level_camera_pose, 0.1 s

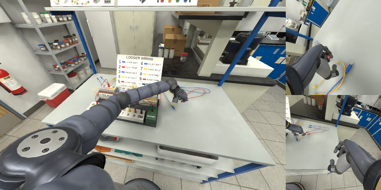R 489 269 147, -30 94 18, 51 0 86, 15, tips 17 26 106, 17 68 108, 6 44 74, -9 40 66, -22 39 60. L 273 527 506, 0 97 25, -100 0 0, 15, tips 17 -26 106, 17 -68 108, 7 -44 74, -10 -40 66, -21 -39 59. Base. Head 31 42. Camera 570, 0 67 74, 100 0 0
R622567287470594518551500586015t500500500i500500500m500500500r500500500l500500500 L568632376500597525400500500015t500500500i500500500m500500500r500500500l500500500 B500500500 E500500

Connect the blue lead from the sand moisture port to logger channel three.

R623568287470594518551500586015r500501500 L569634379498597525400500494015i499500500
